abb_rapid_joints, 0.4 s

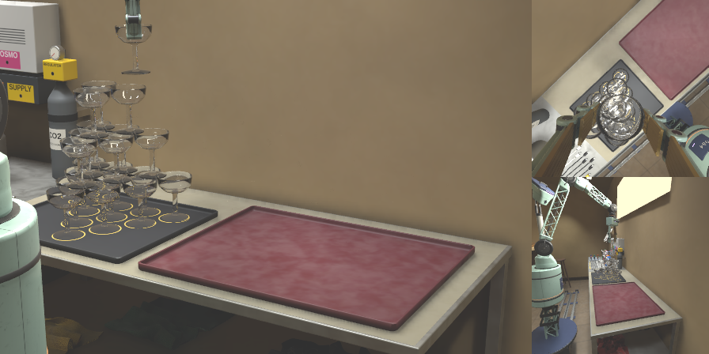R joints -7 18 103 -1 59 65, 697 80 1253, 0 -2 -100, -84 -55 1, 82. Torso joints 160. Base. Camera -1003 -1030 1459, 88 40 -27, 42 -91 1
MoveAbsJ [-7.4,18.0,102.5,-1.2,59.4,64.7], vmax, fine, tool0;
g_MoveTo 82.1;
Set_torso [160.0];
Set_base [0.0,0.0,0.0];

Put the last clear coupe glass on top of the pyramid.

MoveAbsJ [-13.0,18.5,102.2,0.0,59.4,69.6], vmax, fine, tool0;
g_MoveTo 74.2;
Set_base [0.0,-0.1,0.0];
